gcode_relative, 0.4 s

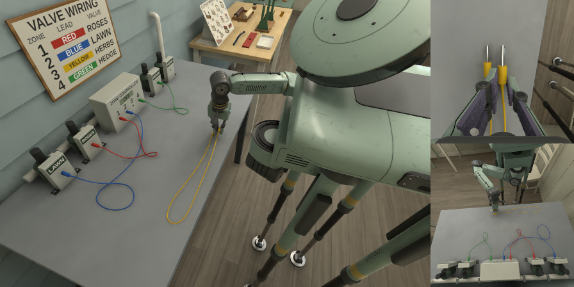R 454 -223 49, 1 -10 -99, -100 -2 0, 13. Base. Camera 257 482 726, 20 -66 -72, -95 -32 3

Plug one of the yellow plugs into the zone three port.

G91 G1 X73.2 Y1.1 Z40.7 A-7.2 B-7.3 C21.0 S6.9
